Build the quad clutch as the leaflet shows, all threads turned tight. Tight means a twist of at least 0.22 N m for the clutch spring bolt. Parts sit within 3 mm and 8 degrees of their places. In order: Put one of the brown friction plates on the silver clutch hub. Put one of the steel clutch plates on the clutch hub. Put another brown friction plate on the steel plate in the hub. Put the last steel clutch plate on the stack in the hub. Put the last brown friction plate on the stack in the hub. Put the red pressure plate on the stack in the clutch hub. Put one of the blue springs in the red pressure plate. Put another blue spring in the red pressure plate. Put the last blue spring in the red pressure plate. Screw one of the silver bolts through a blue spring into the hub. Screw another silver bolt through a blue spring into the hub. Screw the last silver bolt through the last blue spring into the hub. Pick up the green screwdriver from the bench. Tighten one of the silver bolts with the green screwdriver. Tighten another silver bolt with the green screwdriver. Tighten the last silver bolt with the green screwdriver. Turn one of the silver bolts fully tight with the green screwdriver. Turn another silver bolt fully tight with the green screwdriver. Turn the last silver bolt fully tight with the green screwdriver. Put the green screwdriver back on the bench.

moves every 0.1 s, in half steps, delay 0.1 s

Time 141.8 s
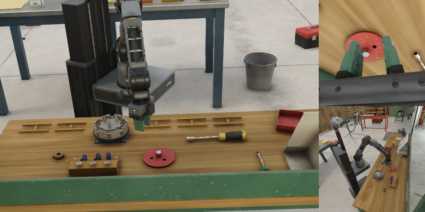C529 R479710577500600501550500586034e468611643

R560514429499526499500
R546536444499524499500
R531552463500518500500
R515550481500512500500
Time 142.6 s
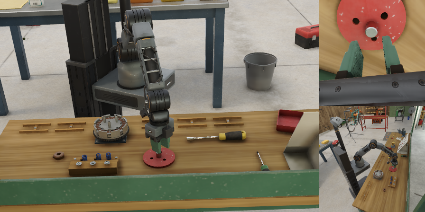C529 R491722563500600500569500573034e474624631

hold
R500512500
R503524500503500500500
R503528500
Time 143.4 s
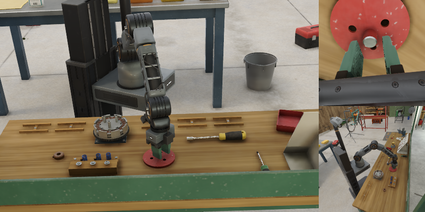C529 R492729563500600501569500573034e475629628

R500504500
R500500500
R500500500500500500466
hold
hold
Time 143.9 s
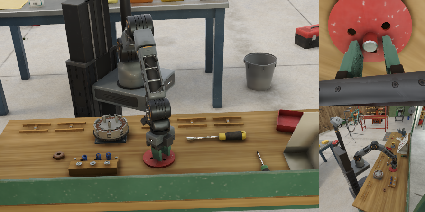C529 R492730563500600501569500573034e475629628

hold
hold
hold
hold
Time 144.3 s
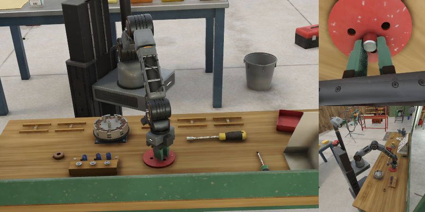C529 R492730563500600501569499573019e475629628

hold
R500482500500504500500
R499462501500508500500
R494436505499514499500
R485420514499520499500
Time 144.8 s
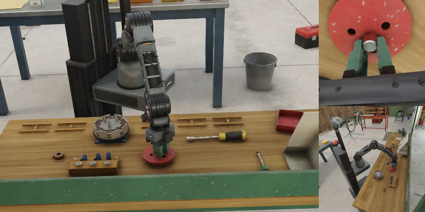C529 R491723563500600501573500569019e474625631

R466416528500528500500
R446428545501534501500
R428452558500536500500
R419476566500534500500
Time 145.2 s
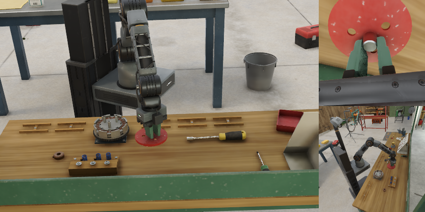C529 R481708572500600500587500550019e468612642

R417494569501532501500
R417500569503532500500
R417500569503532500500
R417500569501530501500
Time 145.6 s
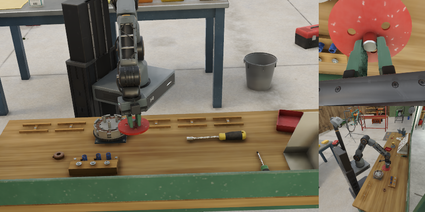C529 R463708586501600500596499528019e460605653

R417500569501530501500
R419500566501530501500
R431500555500526500500
R444502546500520500500
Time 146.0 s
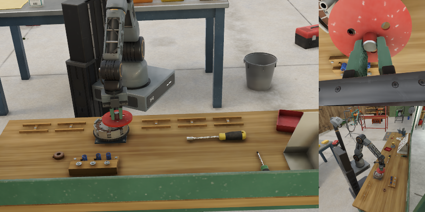C529 R446708600501600500600499507019e455601662

R463508531501512501500
R481514518503506500500
R493512507
hold
